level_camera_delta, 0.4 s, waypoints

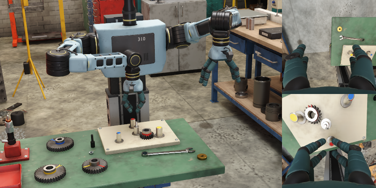R -55 679 1706, 0 100 0, -100 0 5, 13, tips 19 -15 131, 19 15 131, -19 15 131, -19 -15 131. L 276 500 1513, 0 100 0, -97 0 -23, 112, tips 19 66 131, 19 -66 131, -19 -66 131, -19 66 131. Base. Camera 796, -1 34 94, 100 4 0

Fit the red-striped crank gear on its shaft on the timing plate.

R494493486501500500501t500500500i500501500m500501500r500499500 L490506504500500500480t500488500i500512500m500512500r500488500 B500500500
